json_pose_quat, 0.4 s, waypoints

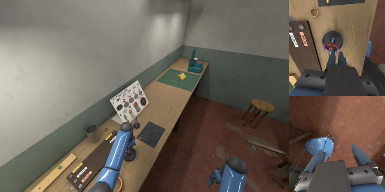R 369 -403 121, 0 0 -100, 0 -100 0, 94. L 566 114 122, 1 0 -100, -72 -70 0, 13. Base. Camera 118 1 911, 80 1 -60, 2 -100 0
{"right": {"position": [0.369, -0.403, 0.121], "rotation": [0.000, 1.000, 0.000, 0.000], "gripper": 0.094}, "left": {"position": [0.566, 0.114, 0.122], "rotation": [0.001, -0.921, 0.390, -0.003], "gripper": 0.013}, "base": [0.000, 0.000, 0.000]}

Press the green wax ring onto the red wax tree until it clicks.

{"right": {"position": [0.368, -0.402, 0.121]}, "left": {"position": [0.538, 0.256, 0.145], "rotation": [0.002, -0.938, 0.347, 0.000], "gripper": 0.022}}
